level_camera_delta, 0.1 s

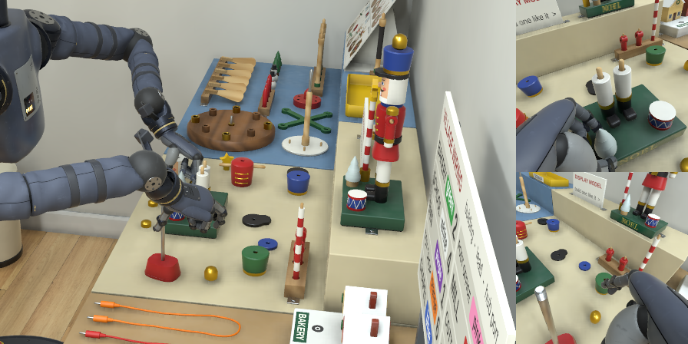R -94 811 1477, -14 90 41, 94 0 33, 96, tips 15 -12 123, 24 106 124, 6 104 126, -10 41 66, -21 39 60. L -131 904 1812, -7 90 -43, -99 0 15, 16, tips 15 -25 124, 15 -67 125, 6 -45 62, -10 -42 56, -22 -42 51. Base. Camera 953, 2 42 90, 100 -5 0

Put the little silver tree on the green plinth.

R497503502500496500495t500508501i500492501m500492499r500500500l500500500 L500500500500500500485t500496500i500503499m500500500r500499500l501500500
